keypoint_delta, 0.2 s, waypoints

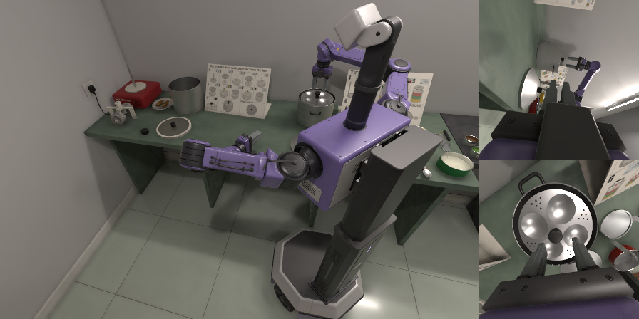R 405 656 1237, 1 100 0, 85 -1 -53, 50. L 45 731 932, 67 1 74, 0 -100 1, 13. Base. Camera 871, -4 69 72, 100 6 0

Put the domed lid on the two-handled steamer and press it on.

R469514399526500525521495518 L500501499499498501499498501 B500500500
